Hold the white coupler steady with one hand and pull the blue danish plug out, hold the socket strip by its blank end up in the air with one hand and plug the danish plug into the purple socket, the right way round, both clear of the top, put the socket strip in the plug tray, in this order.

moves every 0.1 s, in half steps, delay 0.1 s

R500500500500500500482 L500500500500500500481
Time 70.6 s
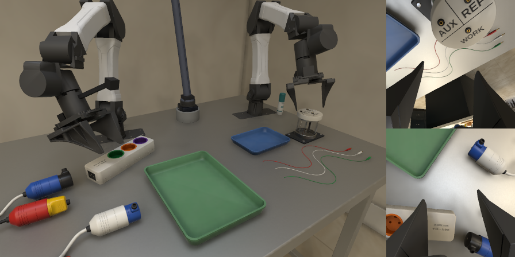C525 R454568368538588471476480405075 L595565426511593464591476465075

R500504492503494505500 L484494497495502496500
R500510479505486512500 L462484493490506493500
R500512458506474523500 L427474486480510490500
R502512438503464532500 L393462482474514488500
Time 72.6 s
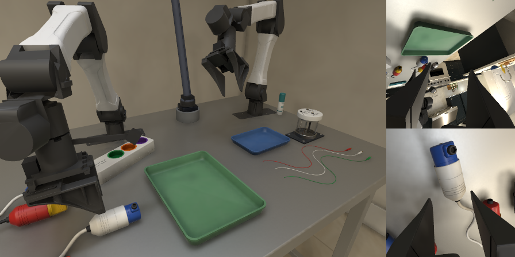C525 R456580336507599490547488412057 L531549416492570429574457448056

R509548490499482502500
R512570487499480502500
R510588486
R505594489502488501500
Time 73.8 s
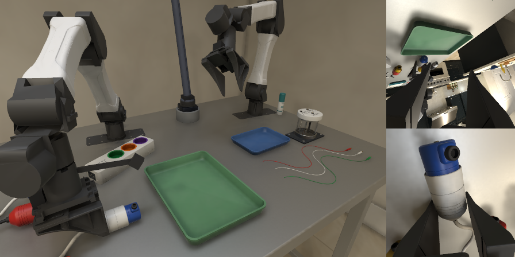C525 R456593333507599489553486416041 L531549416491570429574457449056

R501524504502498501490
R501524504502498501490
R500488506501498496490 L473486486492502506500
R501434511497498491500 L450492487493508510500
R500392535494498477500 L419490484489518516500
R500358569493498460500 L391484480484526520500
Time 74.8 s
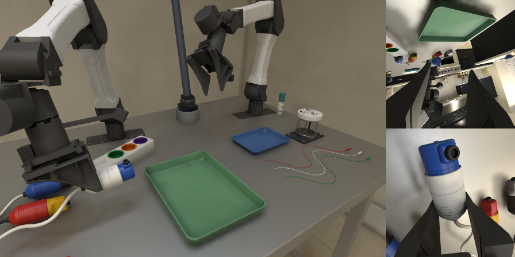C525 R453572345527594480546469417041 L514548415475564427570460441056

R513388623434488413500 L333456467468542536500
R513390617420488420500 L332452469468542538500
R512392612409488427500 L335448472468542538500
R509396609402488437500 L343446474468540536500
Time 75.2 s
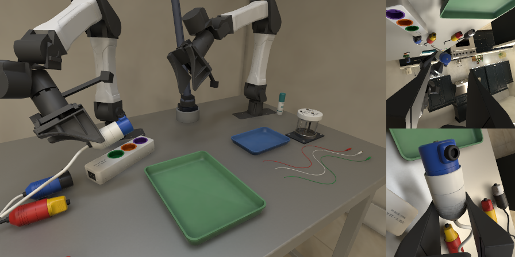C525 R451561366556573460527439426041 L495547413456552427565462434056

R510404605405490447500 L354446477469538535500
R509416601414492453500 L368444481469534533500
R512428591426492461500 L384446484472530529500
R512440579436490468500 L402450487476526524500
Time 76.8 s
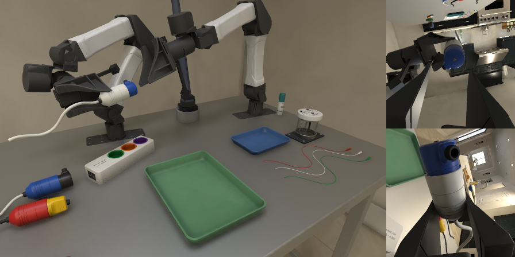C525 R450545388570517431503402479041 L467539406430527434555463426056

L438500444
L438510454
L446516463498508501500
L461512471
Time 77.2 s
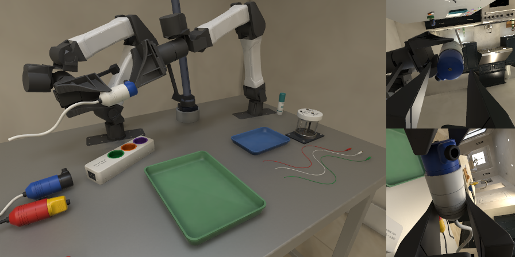C525 R450545388570517431503402479041 L460541398427526436554464424056

L473504477498506501500
L482496484
hold
hold
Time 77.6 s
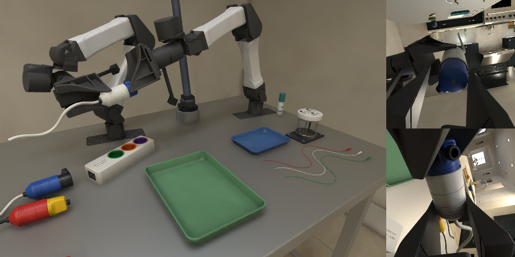C525 R450545388570517431503402479041 L457542396427527437553464423056

L498486493491500502500
L511470497485492502500
L517462499483490501500
hold
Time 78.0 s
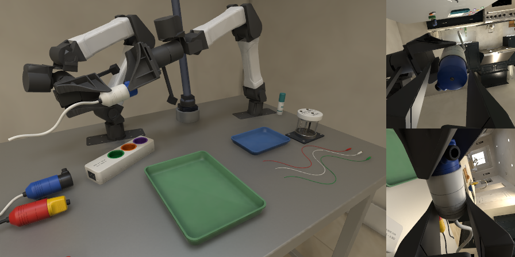C525 R450545388570517431503402479041 L457541396427526437553464423056

L516466501
L511462503488494505500
hold
hold
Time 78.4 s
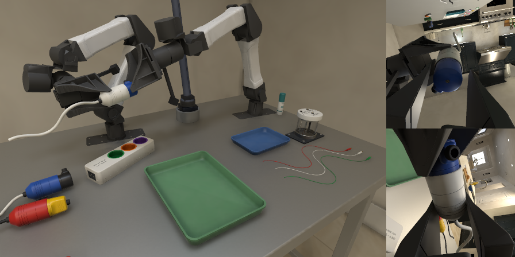C525 R450545388570517431503402479041 L458542396429526434555461426056

L510460507
L516464511
L517466513
hold
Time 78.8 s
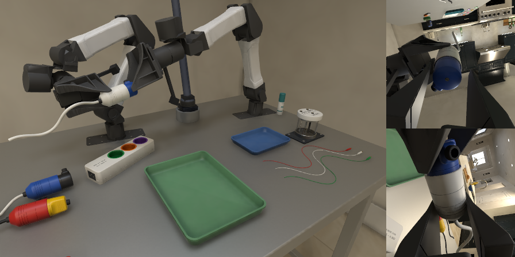C525 R450545388570517431503402479041 L459542396430525434555461426056

L508462507490498505500
hold
L505462504490498505460
L505462504490498505460
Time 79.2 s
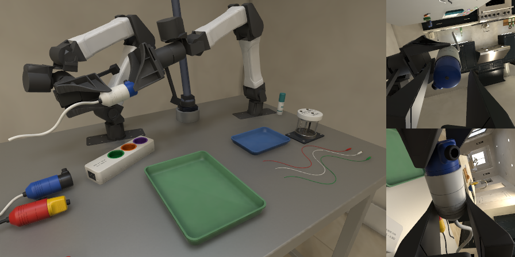C525 R450545388570517431503402479041 L460542397430525434555460426055

L505462504490498505460
L508462500490498505490
L508462500490498505490
R490508497500504500500 L518462503493496504490
R468528480499512518500 L529464509496494499500
R443546462500522534500 L542468515498492493500
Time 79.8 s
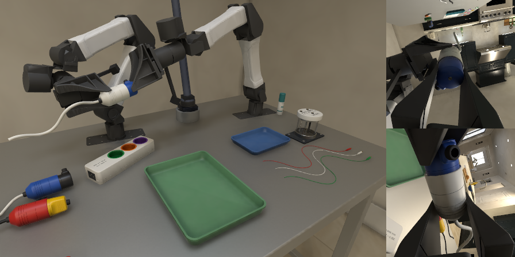C525 R450545389571517431503402479041 L459542397429525434555460426035

R417560448500532550500 L554470520501490490500
R398570436498540562500 L565472526502488486500
R382574427495544572500 L574472531505486485500
R371574422493546579500 L581472535505486483500
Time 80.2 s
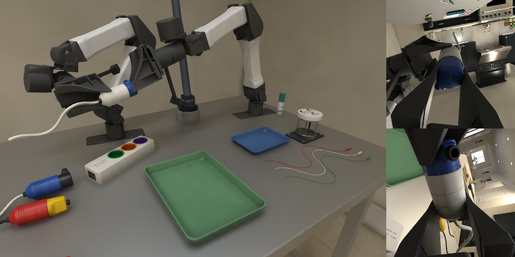C525 R450547388570520431503403476041 L460542397429526434554460426035

R362574417492548583500 L587470538506484481500
R353574412491550587500 L590470540
R346576408491552591500 L592472540506484479500
R347574410492552589500 L590472540
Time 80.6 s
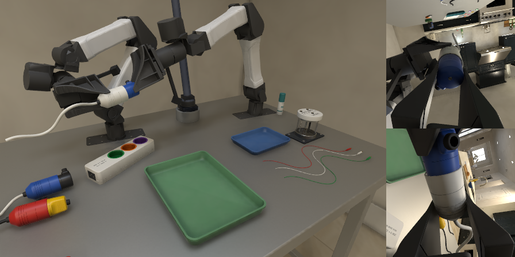C525 R447549386565525428509404475041 L462543399431529434554460426035

hold
hold
hold
hold
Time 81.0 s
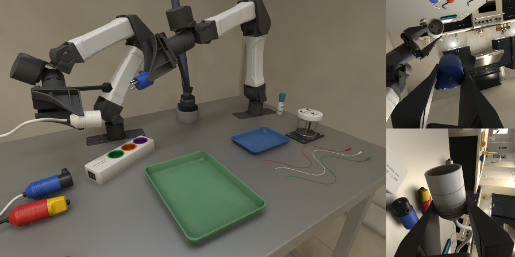C525 R433557378542539418534409474041 L470537402435531431556459428035

hold
R499500468513502500500 L523484513502500515500
R519506445531498495500 L535460521501506538500
R539514418557496492500 L561444535504510562500
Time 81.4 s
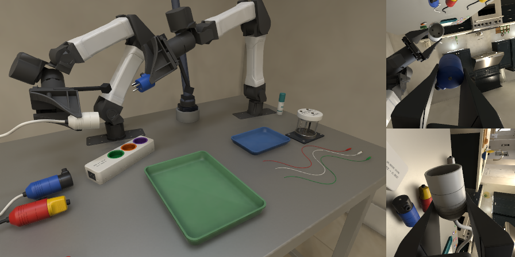C525 R432558377542541419533410471041 L471540403436534431556459428035

R548516395575500495500 L577416544506516583500
R547524378585506509500 L589394552504522597500
R547534372592512521500 L594388564503532603500
R550548375594514534500 L597394579500544598500
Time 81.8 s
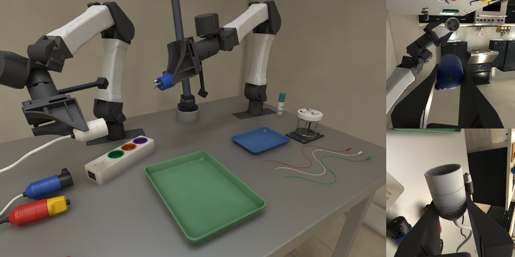C525 R442560363551562441535422449041 L486538407428520434564481425035

R550560383593514546500 L600404592497554587500
R549572392589514560500 L599412603493562571500
R545586405581510570500 L595416610490566553500
R532616434566508566500 L584424611487566536500
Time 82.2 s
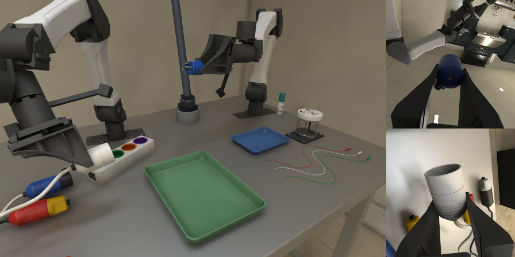C525 R453565340538587468547452426041 L506531414418492443557506418035

R514646469550508555500 L572434607488564519500
R492656506538510541500 L558444599486556506500
R482646520 L543452586487548496500
R481618513 L527464571
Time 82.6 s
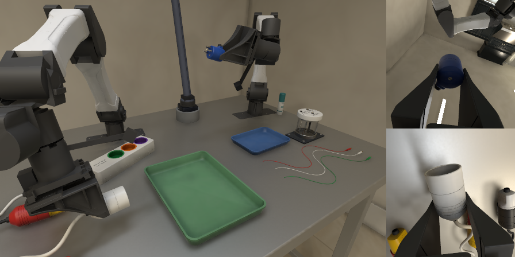C525 R458583333517598489554481418041 L519522422411479460539509408035

R487596502
R493568489
hold
hold
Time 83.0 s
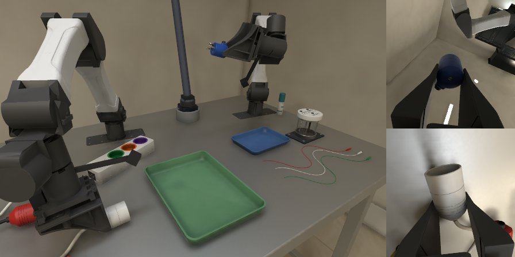C525 R457593336512599494554488416041 L521521428406481471528508404035

R496538486
hold
hold
R495542490496502505500
R496544493499502504515
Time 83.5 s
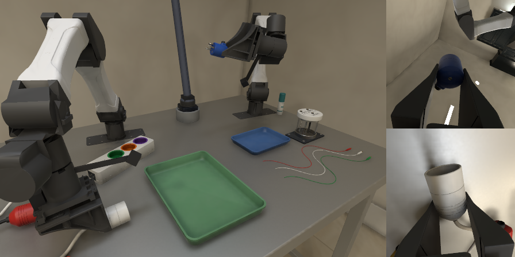C525 R457593336512599494554488416041 L521521428406482472527508404035

hold
R495540496
hold
R495528496
R498478499499502504500
R499422502497502503500
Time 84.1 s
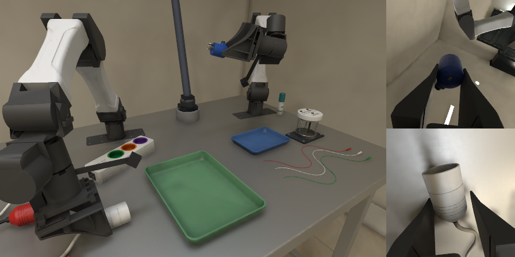C525 R457594335512599493554487417056 L521521428406482472527508404035

R499374504
R497336510497500503500
R485334543501492502500
R470360593509482505519
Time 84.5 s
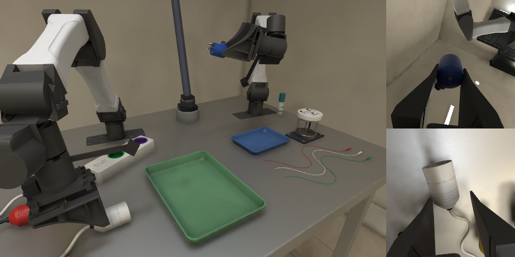C525 R457583334512599492554486417056 L521521428406482472527508404035

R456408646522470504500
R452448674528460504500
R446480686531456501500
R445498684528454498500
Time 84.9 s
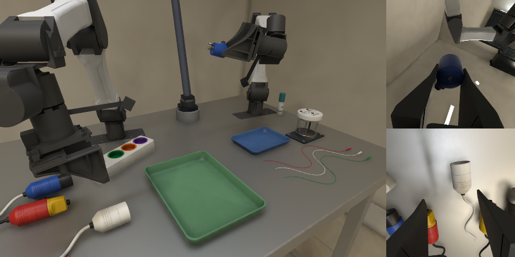C525 R453569349512599497562490423075 L521521428406482472527508404035

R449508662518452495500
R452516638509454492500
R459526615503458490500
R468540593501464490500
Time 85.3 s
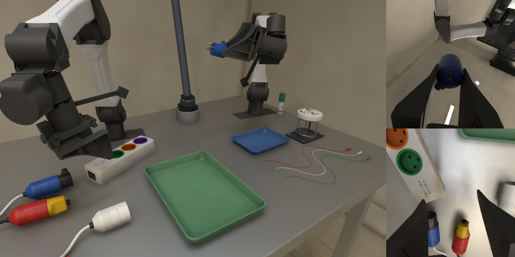C525 R446571372512599512576499435075 L521521428406482472527508404035

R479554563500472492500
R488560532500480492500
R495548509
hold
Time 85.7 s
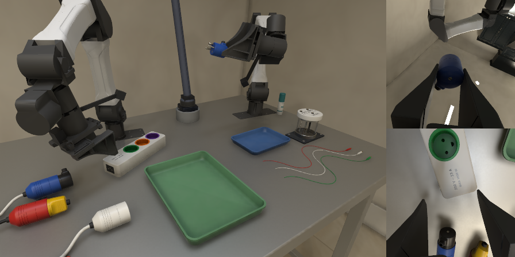C525 R442578385512597520583501445075 L521521428406482472527508404035

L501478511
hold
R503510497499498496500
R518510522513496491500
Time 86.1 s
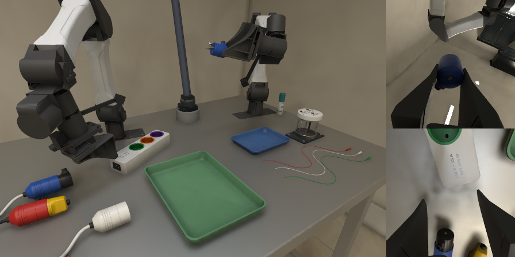C525 R442580384512598518584499446075 L521521428406482472527508404035

R538512547529492488500
R553514562538490486500
R562514571542490485500
R558510565540492485500
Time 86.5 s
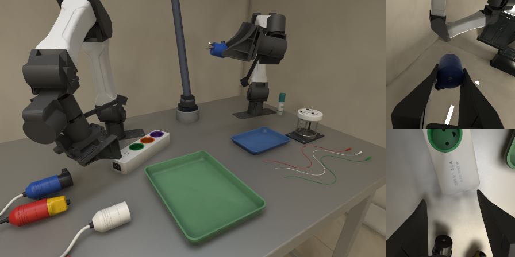C525 R446582387514596524586500450075 L521521428406482472527508404035

R549504554533496487500
hold
R522500532
hold
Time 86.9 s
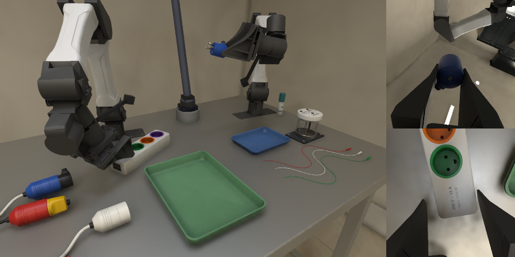C525 R451583392517592535589501454075 L521521428406482472527508404035

hold
R521502527523504494500
R530510532528504490500
R534534533
R533556531517502491500
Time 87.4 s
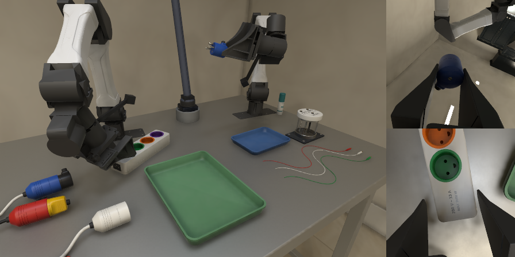C525 R452583393518591538588502453075 L521521428406482472527508404035

R527564529
R524564518
R520550504
hold
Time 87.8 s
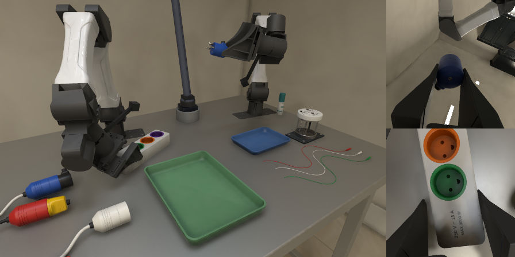C525 R455589398520586546589504454075 L521521428406482472527508404035

R514522494497504497500
hold
hold
R505516489497508497500
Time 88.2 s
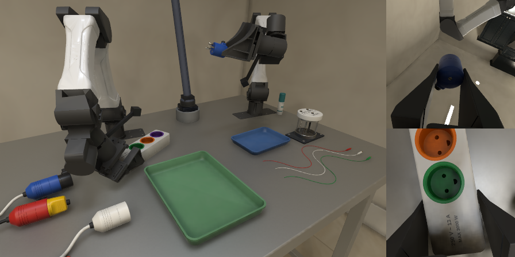C525 R456592397521587544588503454075 L521521428406482472527508404035

R501520482495510496497
R500520479493510496500
R501518484
R501514490497508495497
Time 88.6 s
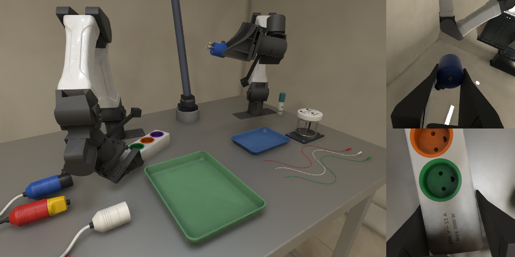C525 R455593396521588542588501452072 L521521428406482472527508404035

R502514492
R504514493499506496497
hold
R504514493499504498497
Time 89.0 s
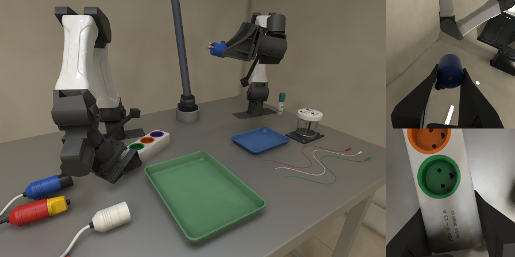C525 R455593395522589541587501451066 L521521428406482472527508404035

hold
R504514493499504498497
hold
hold
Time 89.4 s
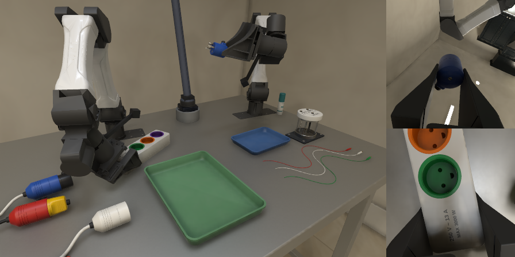C525 R455593395522589541587501451063 L521521428406482472527508404035

R504506493499504498496
R504470495496504501509
R502428494494502505500
R504392495489504509500
R506360495483508516500
R506346500479512523500
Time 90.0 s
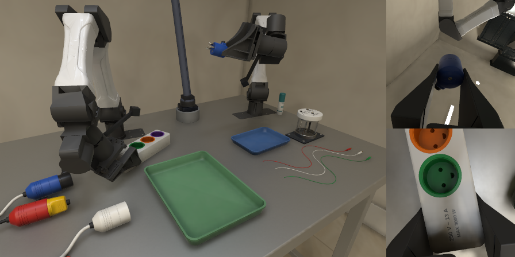C525 R455590394522590539587500451063 L521521428406482472527508404035

R509348511479516527500
R511356512475524528500
R513364506467530528500
R516370494457536525500
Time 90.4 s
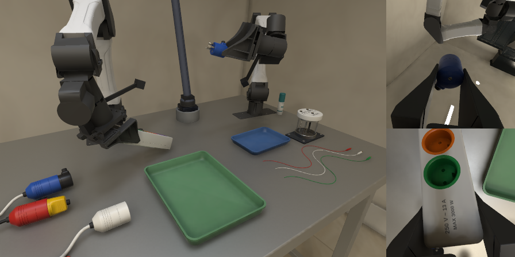C525 R457570391516596523585498447062 L521521428406482472527508404035

R518378482453540519500
R516394480454540513500
R512414481462536507500
R505440489474528505500
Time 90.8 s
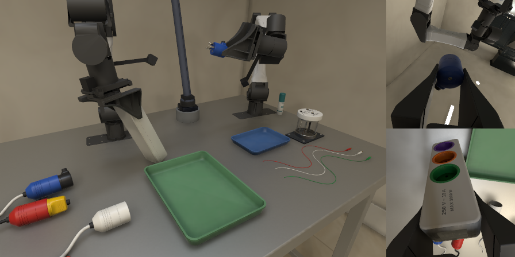C525 R461554388509600498578492438062 L521521428406482472527508404035

hold
R499472496
hold
R499476496488504498500
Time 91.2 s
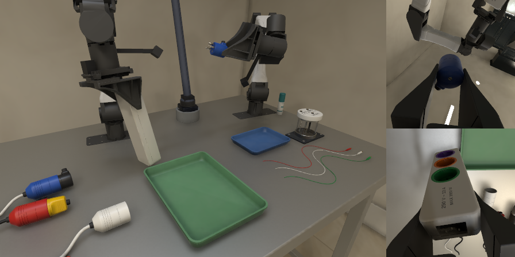C525 R462549387506599490572489431062 L521521428406482472527508404035

R490480499481490501500
R480484504472476504500
R471480506464464510500
R466480502457454517500
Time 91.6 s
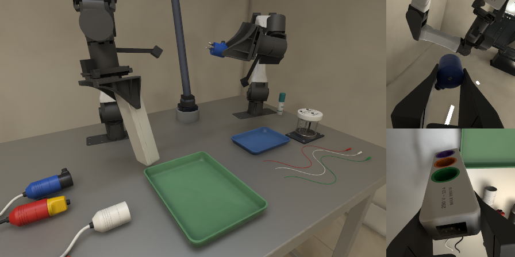C525 R461548387506599488572488432062 L521521429406482472527508404035

R467480492456450522500
R473480477456448529500
R480484461461448534500
R489490447465448540500
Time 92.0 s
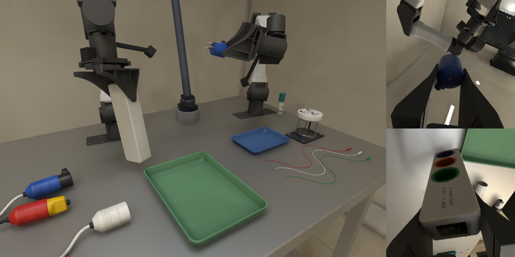C525 R457546390502596474585484450062 L521521428406482472527508404035

R487498446467450542500
R487510452467454540500
R494538471475464528500
R500570500490476514500
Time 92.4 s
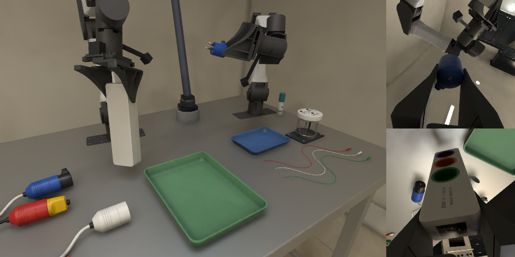C525 R455546386495592462596495473062 L521521429406482472527508404035

R502582542511486503500
R504578576530494498500
R511578597547496495500
R513602619568500497500
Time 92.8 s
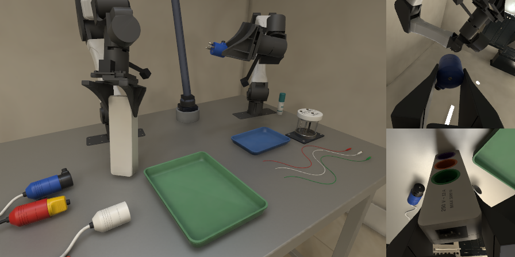C525 R455555388492592463598502482062 L521521429406482472527508404035

R511620622578500498500
R511630618580500497500
R520618602574502489500
R525604583566504482500
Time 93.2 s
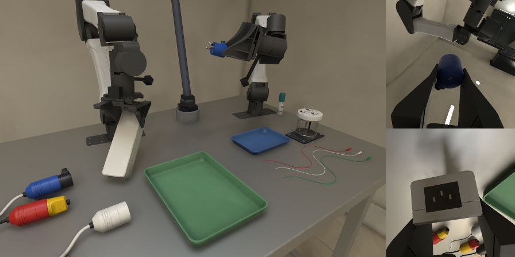C525 R456571403492599491599506485062 L521521429406482472527508404035

R529602565561504479500
R526598552557504477510
R525582537547504476508
R525566522536502477500
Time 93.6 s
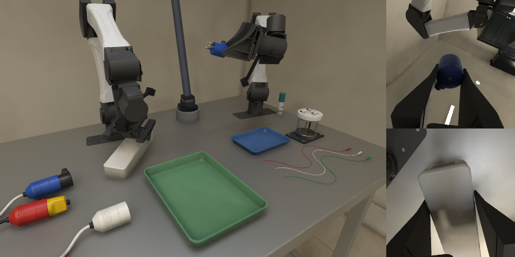C525 R457586415495597524598509485072 L521521429406482472527508404035

R522544509521502479500
R519528499511500483500
R515516498
hold
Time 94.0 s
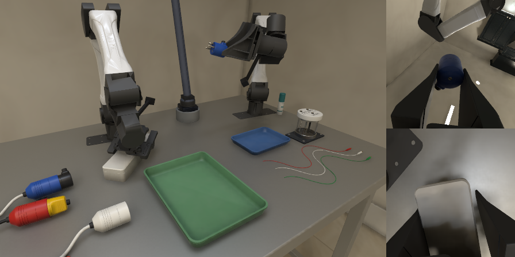C525 R458593418500592539599506484070 L521521429406482472527508404035

R511510499
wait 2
R505512489497502489500
R502514480496502486500
R498516472494504486500
